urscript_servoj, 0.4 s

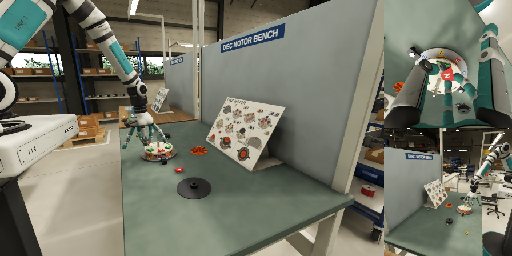R joints -45 29 118 -6 30 -41, 400 324 87, 7 -1 -100, -3 100 -1, 24, tips 0 -19 146, 98 -32 141, 12 16 146, -12 17 146, -90 -29 144. Torso joints 762. Base. Camera 478 -500 389, 17 94 -28, 98 -19 -1
servoj([-0.7893, 0.5091, 2.0660, -0.1096, 0.5217, -0.7222])
rq_move(216)
set_thumb([0.000, -0.019, 0.146])
set_index([0.098, -0.032, 0.141])
set_middle([0.012, 0.016, 0.146])
set_ring([-0.012, 0.017, 0.146])
set_little([-0.090, -0.029, 0.144])
set_torso([0.762])
set_base([0.000, 0.000, 0.0000])

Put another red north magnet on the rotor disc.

servoj([-0.8473, 0.6089, 1.9538, -0.1160, 0.5199, -0.6961])
rq_move(240)
set_thumb([0.000, -0.011, 0.142])
set_index([0.100, -0.032, 0.140])
set_middle([0.008, 0.013, 0.144])
set_ring([-0.007, 0.010, 0.142])
set_little([-0.089, -0.029, 0.145])
set_base([0.000, 0.000, 0.0001])
